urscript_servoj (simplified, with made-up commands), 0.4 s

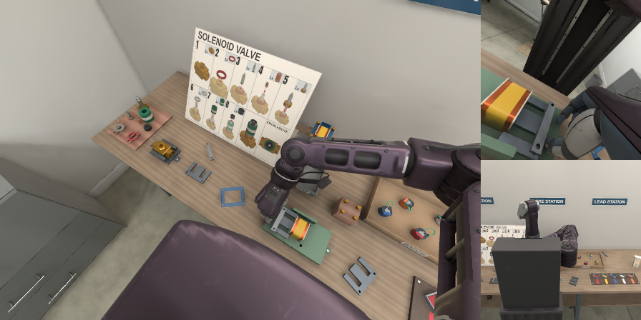R joints 84 13 -112 111 115 -68 -80, 253 20 732, -1 -14 -99, -99 17 -1, 14, tips 13 21 105, 13 58 105, 5 36 62, -8 33 55, -17 32 50. Torso joints 531. Base. Camera 107 34 1235, 42 26 -87, 53 -85 0
servoj([1.4693, 0.2208, -1.9529, 1.9369, 2.0110, -1.1882, -1.3962])
rq_move(211)
set_thumb([0.013, 0.021, 0.105])
set_index([0.013, 0.058, 0.105])
set_middle([0.005, 0.036, 0.062])
set_ring([-0.008, 0.033, 0.055])
set_little([-0.017, 0.032, 0.050])
set_torso([0.531])
set_base([0.000, 0.000, 0.0000])

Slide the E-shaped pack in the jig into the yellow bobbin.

servoj([1.5152, 0.2393, -2.0092, 1.9958, 1.9985, -1.2072, -1.4884])
rq_move(210)
set_thumb([0.013, 0.020, 0.105])
set_ring([-0.008, 0.034, 0.055])
set_little([-0.018, 0.032, 0.050])
